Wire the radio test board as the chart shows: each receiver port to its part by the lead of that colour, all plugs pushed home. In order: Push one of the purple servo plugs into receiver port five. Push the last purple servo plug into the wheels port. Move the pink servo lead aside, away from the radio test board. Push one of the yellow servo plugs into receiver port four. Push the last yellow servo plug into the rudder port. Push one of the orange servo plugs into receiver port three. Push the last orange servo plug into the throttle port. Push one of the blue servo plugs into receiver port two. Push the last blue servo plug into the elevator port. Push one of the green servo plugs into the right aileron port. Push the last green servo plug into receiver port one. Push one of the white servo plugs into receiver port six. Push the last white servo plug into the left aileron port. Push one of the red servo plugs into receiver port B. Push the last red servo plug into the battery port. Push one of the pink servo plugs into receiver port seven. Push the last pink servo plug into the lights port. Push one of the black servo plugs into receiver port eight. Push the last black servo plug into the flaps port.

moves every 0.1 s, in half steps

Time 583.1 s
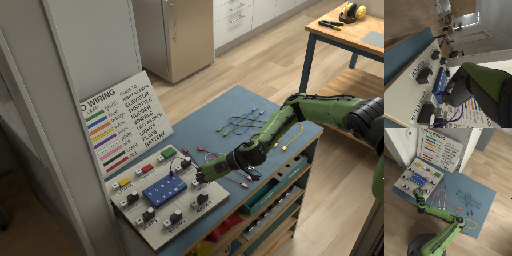C541 R498745459449571548422484440002t516534624i517557626m507545563r490543555e590706507

R474522523
R476508523500498502500
R484500513498498502500
hold
hold
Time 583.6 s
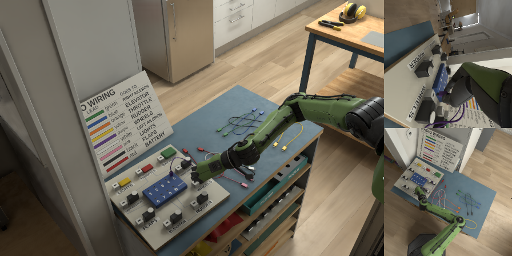C541 R494747463448571548423484439002t516534624i517557626m507545563r490543555e590706506

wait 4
R500498500
hold
Rt501514495
hold
hold
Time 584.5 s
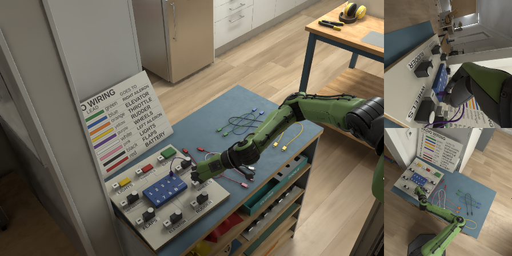C541 R494746463448571548423484439002t515534624i517557626m507545563r490543555e589706507

R500502500
R502506500
R502508500
R502506500498500498500
R500506500
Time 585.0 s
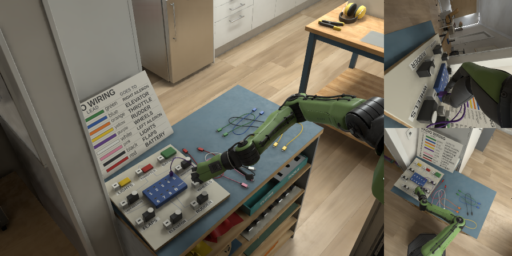C541 R494748463448571548422484439002t515534624i517557626m507545563r490543555e590707506

R500506500
R500508498
R500506498
R500504500
hold
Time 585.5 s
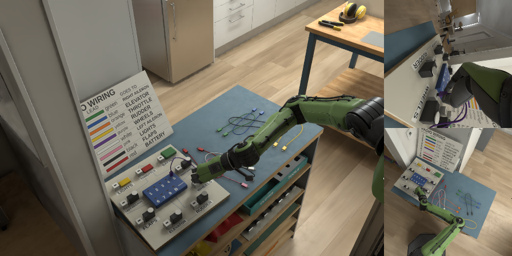C541 R494749463448572547422484439002t515534624i517557626m507545563r490543555e590708506

hold
hold
R500504500t503517494i502482492r500500501
R500508502502500498500t504526490i504473487m500500501
R500512502t505530487i506469484
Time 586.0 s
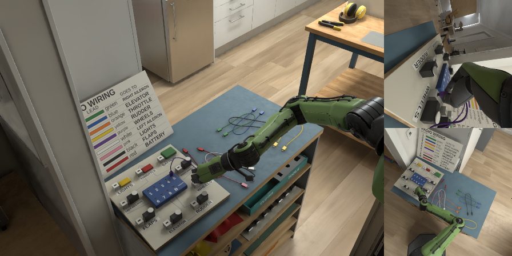C541 R494750463448571547422484439001t514535624i516557626m507545563r490543556e591709505

R500514502500502498500
R499516504i506469484
R499516506m500500499
R499516506500500498500
R499514504
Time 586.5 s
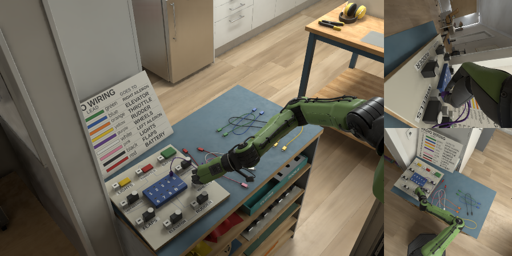C541 R494751462449572547422484439000t511536623i516557626m507545563r490543556e591710505

hold
Rt510528488
hold
hold
R499506504t512528488
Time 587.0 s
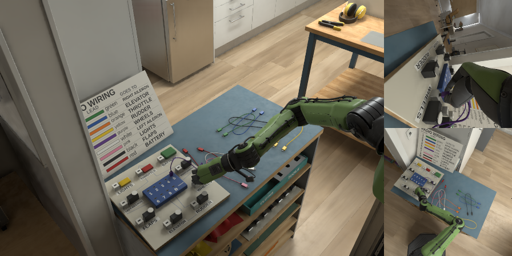C541 R494751462449572547422484439000t510536623i516557626m507545563r490543556e591710505

R497498505
R496492503500500500500
R498490500
R500490498500500502500
hold
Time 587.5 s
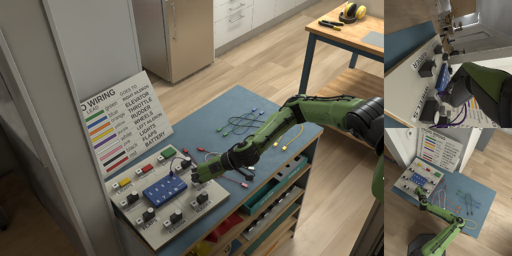C541 R494749463448572547422484439001t516535624i517557626m507545563r490543556e590708506

R500496498500500500500
R500500498
hold
R500500500500498500500
R500498502496490501500t503530487
